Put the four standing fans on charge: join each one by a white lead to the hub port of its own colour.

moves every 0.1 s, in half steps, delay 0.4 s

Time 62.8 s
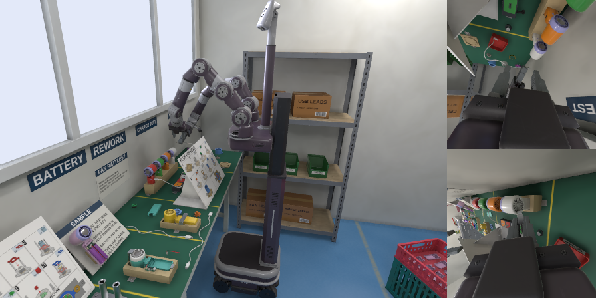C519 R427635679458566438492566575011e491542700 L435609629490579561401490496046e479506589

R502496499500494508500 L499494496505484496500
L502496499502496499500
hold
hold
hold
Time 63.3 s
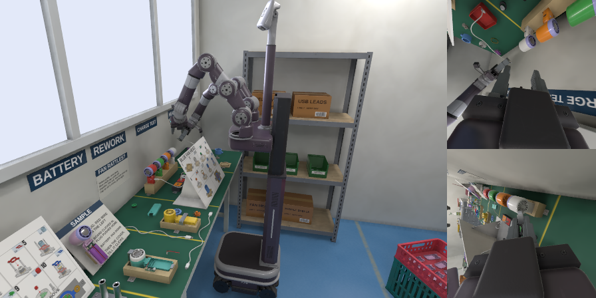C519 R427633683457556429468564570011e491547705 L433603628475574562407500462046e484502588

hold
hold
L502498501
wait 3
R504492499 L502502499
R507480496500498500500 L501506502
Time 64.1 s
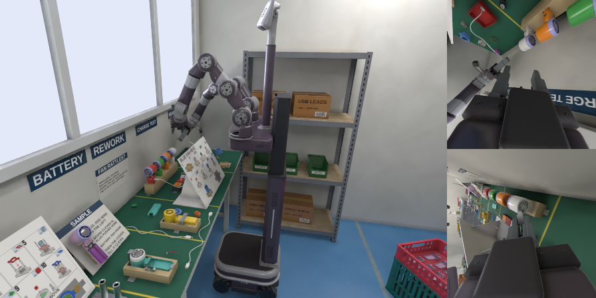C519 R427633683457556429468564570011e491547705 L433603628475574562407500462046e484502588

R515464487498492501500 L500512506499502498500
R529448477496484501500 L499520511501506498500
R548438463492472502500 L497528518503508497500
R561432453488460501500 L497536524503510497500
R578428452484454503500 L499542532503512497500
R589428455483452505500 L501546537503512495500
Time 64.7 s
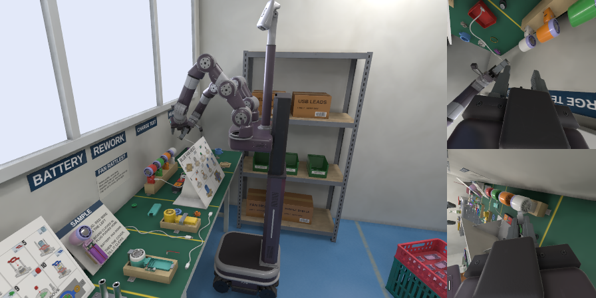C519 R429628681459555427465564569011e493541703 L433605629476575562407501463046e481504589

R589426463482452509500 L502548543503512495500
R581426472483452513500 L506548548503514497500
R568424482485456519500 L509546554504514499500
R549420490488460522500 L514542554504514499500
R527408498491464528500 L516536556504514499500
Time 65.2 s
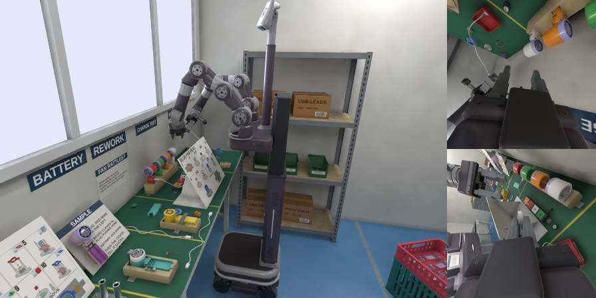C519 R448610670486546412442568545011e498531701 L431617638486574566404506473046e471514595

R506398505497468532500 L520530553504514499500
R488386510502472537500 L523526550504514501500
R481378512505476538500e520460484 L524522545503512503500
R477382515510480541500e523466485 L522520539503512503500e499514519
R475396516514482540500 L521518536503512503500e495522524
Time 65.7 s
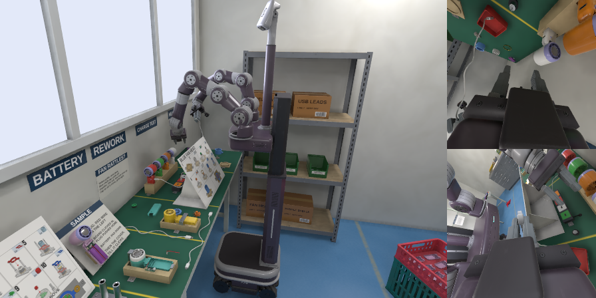C519 R460588667511538408418556514011e502521698 L434628653497572569401509487046e464526604

R473416514517486537500 L520516532503512503500e495522524
R471440515516488535500 L516518525502510506500e497520520
R471466515518490532500 L513516521502510506500e499518517
R471488515516494527500 L511516518502510506500e498518515
R474512512511496518500 L509514516502508506500e498518515
